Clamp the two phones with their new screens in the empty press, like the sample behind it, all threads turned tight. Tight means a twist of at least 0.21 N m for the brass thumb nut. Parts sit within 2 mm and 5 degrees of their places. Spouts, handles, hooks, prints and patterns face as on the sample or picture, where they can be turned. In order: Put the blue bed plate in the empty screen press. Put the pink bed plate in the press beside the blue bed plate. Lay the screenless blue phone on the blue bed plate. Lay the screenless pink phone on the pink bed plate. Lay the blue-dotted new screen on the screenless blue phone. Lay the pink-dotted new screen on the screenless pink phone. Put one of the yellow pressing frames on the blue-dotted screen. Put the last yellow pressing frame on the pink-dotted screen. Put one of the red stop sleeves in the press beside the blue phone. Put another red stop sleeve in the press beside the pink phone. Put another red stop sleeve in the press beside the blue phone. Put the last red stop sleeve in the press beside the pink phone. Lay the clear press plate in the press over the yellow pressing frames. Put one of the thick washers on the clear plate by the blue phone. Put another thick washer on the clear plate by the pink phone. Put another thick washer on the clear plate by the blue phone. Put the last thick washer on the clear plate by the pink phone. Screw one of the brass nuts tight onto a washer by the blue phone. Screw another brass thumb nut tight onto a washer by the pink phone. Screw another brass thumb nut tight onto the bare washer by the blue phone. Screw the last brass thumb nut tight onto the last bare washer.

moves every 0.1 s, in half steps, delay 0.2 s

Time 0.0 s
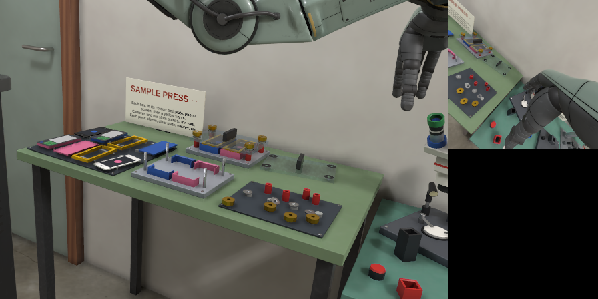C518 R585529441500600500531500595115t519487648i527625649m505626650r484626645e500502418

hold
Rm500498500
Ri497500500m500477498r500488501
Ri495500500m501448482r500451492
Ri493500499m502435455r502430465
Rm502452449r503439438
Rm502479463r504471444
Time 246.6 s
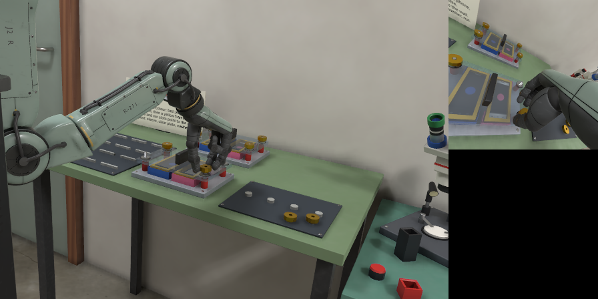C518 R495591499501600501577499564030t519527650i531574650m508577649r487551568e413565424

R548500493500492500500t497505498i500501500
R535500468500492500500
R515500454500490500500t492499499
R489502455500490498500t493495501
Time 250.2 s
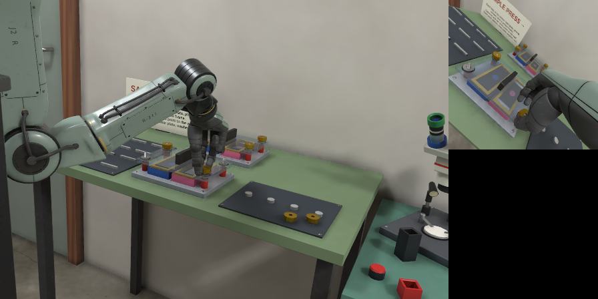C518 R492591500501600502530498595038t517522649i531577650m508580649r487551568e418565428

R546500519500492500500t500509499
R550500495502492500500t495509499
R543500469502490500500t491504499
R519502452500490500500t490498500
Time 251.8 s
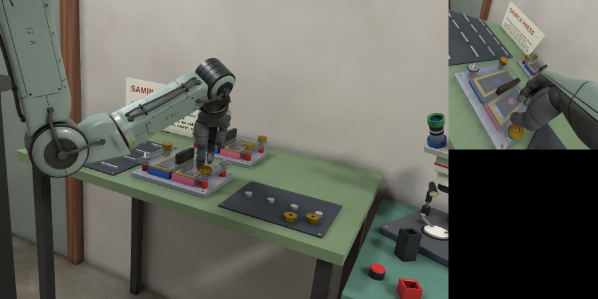C518 R495591506500600502506498600028t527532648i531577650m508580649r487551568e428564433

R503502451500492500500t494494501
R477502458500492500500t497492501
R461500472500492500500t500492501
R457500495500492500500t503495501
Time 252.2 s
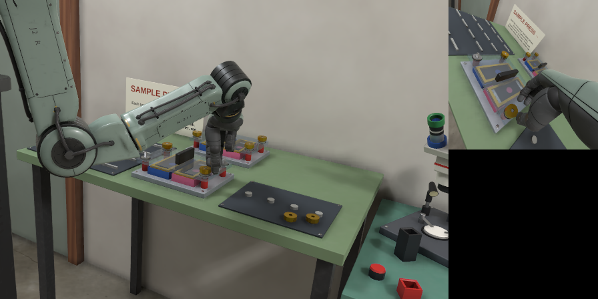C518 R499591497500600502499498600026t515533648i531577650m508580649r487551568e432564434

R460500516500492500500t505498501
R473500533500492500500t504500501
R489500543500492502500t504504500
R513500545500492502500t502507499
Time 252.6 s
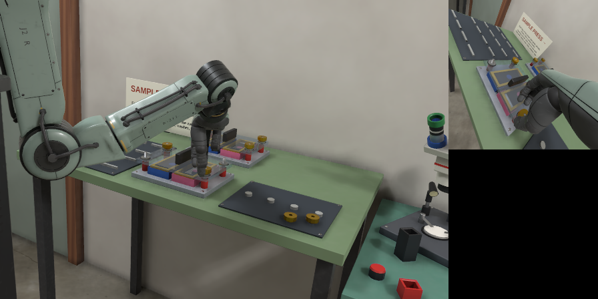C518 R491591497501600502493498600036t517523649i531577650m508580649r487551568e425565431

R536500536500492500500t499509499
R549500511500492498500t495508499
R551500484500490500500t491503499
R532502464502490500500t492497500
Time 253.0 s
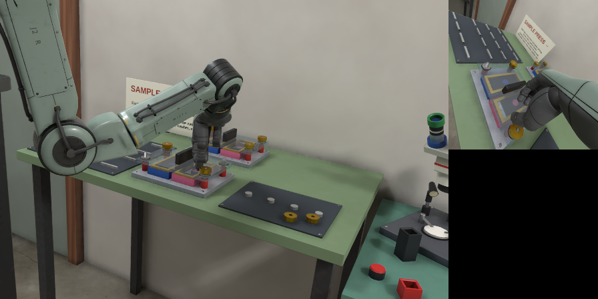C518 R495591505500600501486499599024t525535648i531577650m508580649r487551568e433563436

R511502453502492500500t494493501
R487500455500492500500t497493501
R472500465498492500500t500493501
R480500478t502496501
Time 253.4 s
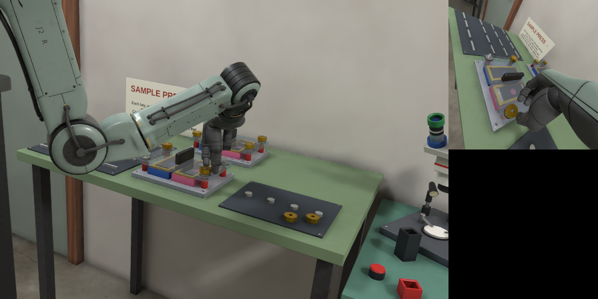C518 R499591498500600502480498598026t515534648i531577650m508580649r487551568e436563435

R495498490t504498501
R502500496t503502500i500503500r500498505
Rt503503500m500501500r500497508
Rr500497508
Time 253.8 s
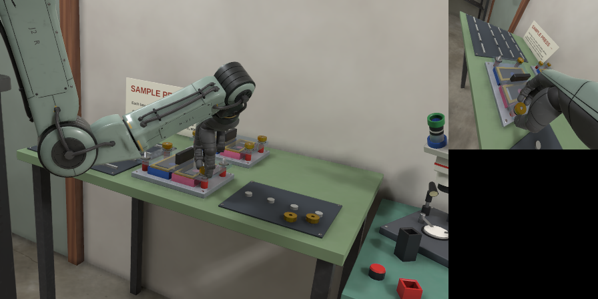C518 R495591494500600502478498597032t518528649i531578650m508580649r487551569e433564433

Rt501502500r500499507
Rt500502500i500499500m500499500r500500505
Rt500505500i500495500m500496500
Rt500505500
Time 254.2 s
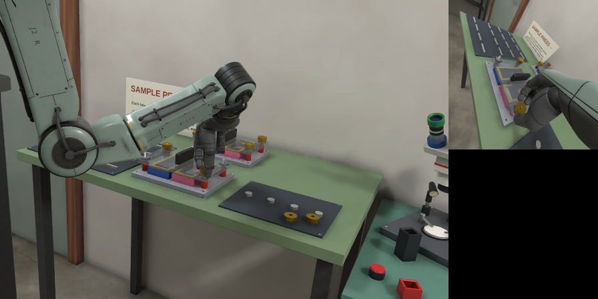C518 R495591494500600502478498597030t519531649i531580650m508581649r487548578e433564433

Rt500505500i500495500m500496500
Rt500499500i500499500m500496500
Rm500496501
Rm500499500
Rt501513497i499494498m499497498r500500499
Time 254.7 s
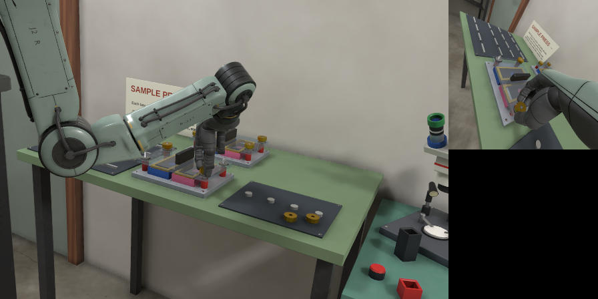C518 R495591494500600502478498597024t519533649i531577650m508575650r487548580e433563433

Rt502522494i498490497m499493496r500500496
Rt502520495
Rt502521494i498489497m500492497r500500496
Rr500500497
Rr500500497
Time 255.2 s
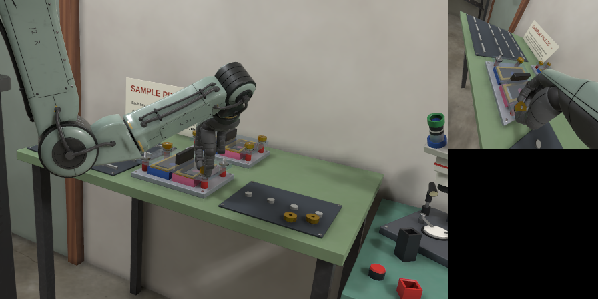C518 R495591493500600502478498597020t519536649i530576650m508574649r487548576e433564433

Rr500500497
Rr500501497
R500498500500506500500
R500500500500536500500r500501497
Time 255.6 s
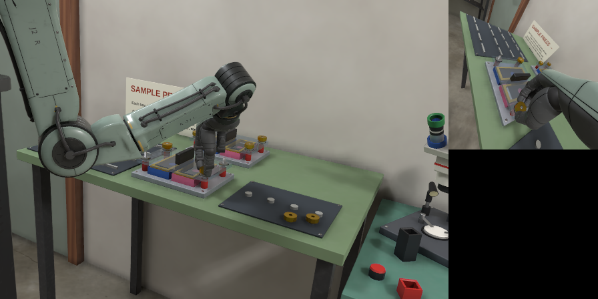C518 R495591493500600502478498597020t519536649i530576650m508574649r487548572e433564433

R500500500500570500500
R498498500500580498500t503522493i499488496r500501497
R498500500500576498500t504525492i498487496m499490496
R500500502502570498500t506528490i498486495m499488495r500502499
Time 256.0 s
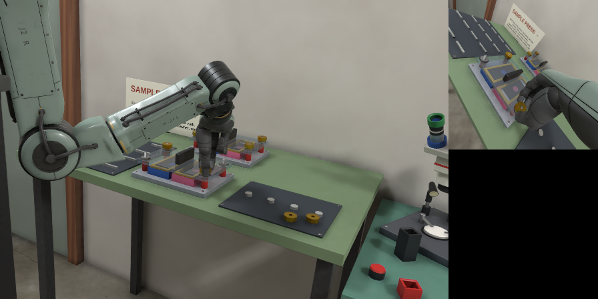C518 R495591493500600501513499599020t518536648i530575650m508574649r487550569e425565430

R500498500502556498500
R502498500500530498500t508526491i498488496m500490495r500501499
Rt508522493i498489496m500490496
Rt508525492i498488496
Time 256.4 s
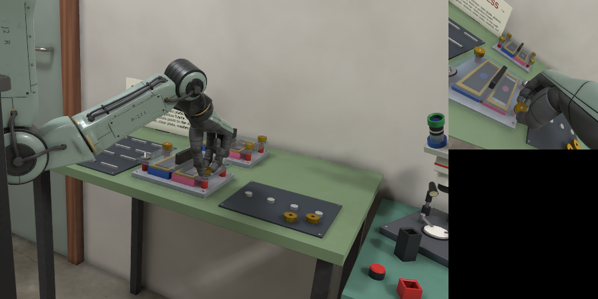C518 R495591493501600502556498583019t516537648i531574650m508574649r487552568e413565425

Rt508529490i497486495m499488495
R500498502500510500500t508529490
R500498502500534500500
R500498500500552500500t509529490
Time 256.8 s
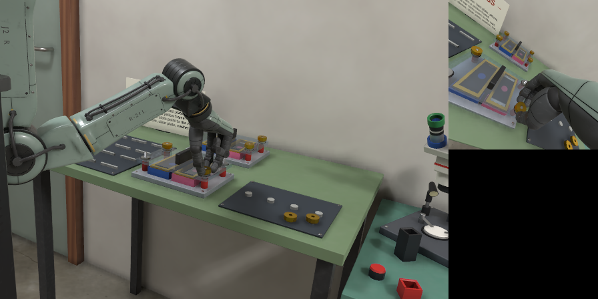C518 R495591493501600501558498581019t516536648i531574650m508574649r487552567e412565424

R500498500500558498500
R502498500500542498500
R502498500500518500500
hold
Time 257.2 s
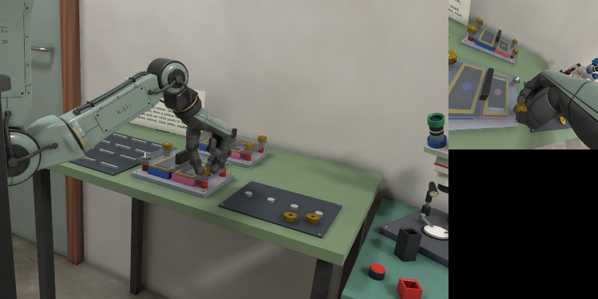C518 R495591493502600501585498553019t516536648i531574650m508574649r487552567e409565421

Rt511529490
R502498500500502500500
R502498500500520500500
R502498500500544500500
R500500502500558500500
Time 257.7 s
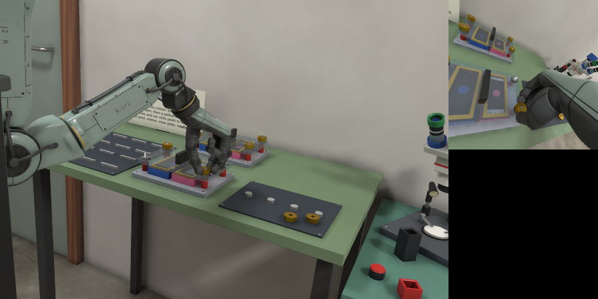C518 R495591493502600501587498550019t516536648i531574650m508574649r487552567e410565421

R500498502500556500500t512529490
R502498500500534500500
R502498500
Rt515530489
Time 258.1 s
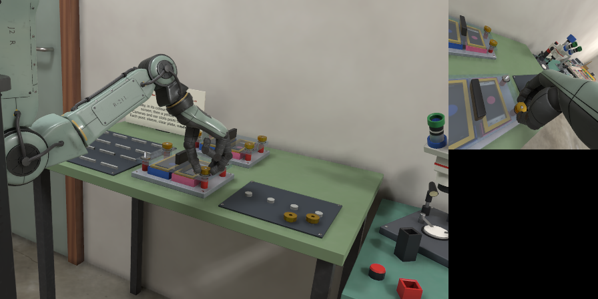C518 R495591494502600500599498517019t515536648i531574649m508575649r487552567e412565423

hold
R500498500500508500500
R500500502500536500500
R502500502500564502500t516530489
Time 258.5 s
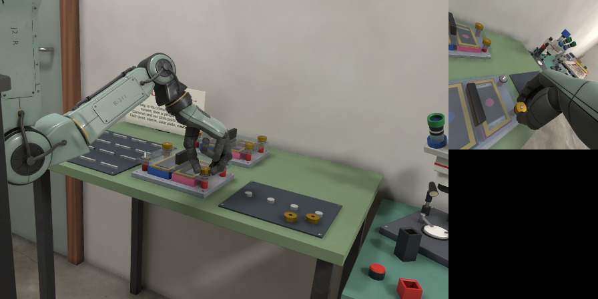C518 R495591493502600500599498512019t515536648i531573649m508575649r487552567e413565423

R502498504500566502500
R502498504498538500500
R502498502498514500500t517530489i497485495
hold
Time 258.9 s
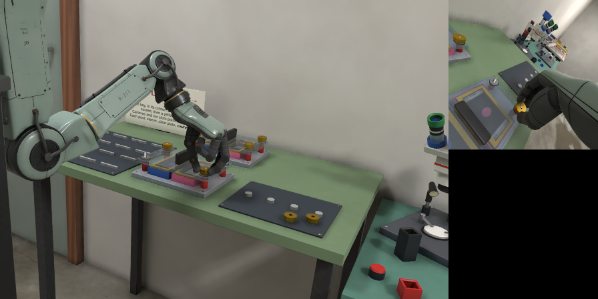C518 R495591493502600500597498476018t515537648i531574649m508573649r487552567e418565430

hold
Rt507520494i498491497m500492497
Rt501505499i499498499m500498499
Rt499500500i500501500m500501500
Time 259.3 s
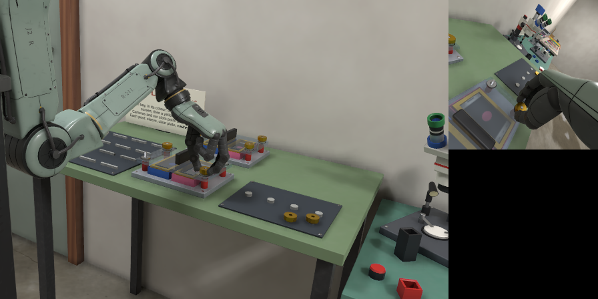C518 R495591494502600499596497471018t520536648i532573649m508574649r487552567e419565432

Rt500499500
Ri500501500m500501500
Rt501500500i500501500m500501500
Rt501498500i500504500m500504500
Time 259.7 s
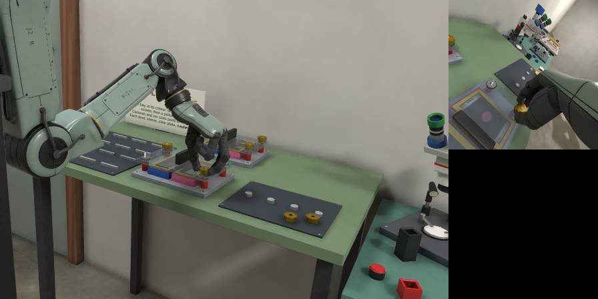C518 R495591494502600499596498471022t519533649i532575650m507575650r487552567e419565432

Rt501496499i499507500m500506500r500498505
Rr500498506
Rt500498500i499503500r500499506
R500502500500490500500t500500501m501501500r500499507
R500502500500460502500r500499506
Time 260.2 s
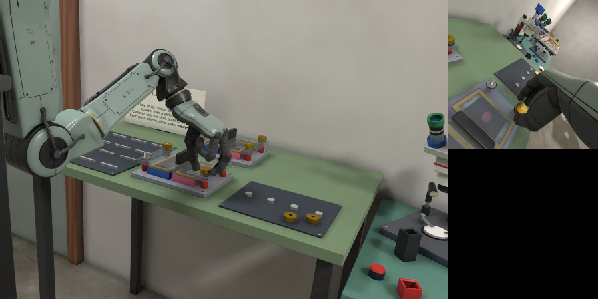C518 R495591494502600499596498471032t519530648i531581650m507581650r487550571e419565432

R500500498500434502500t500501500r500499505
R498498498500428500500
R498500498502432498500r500500502
R500500500502436498500r500500501
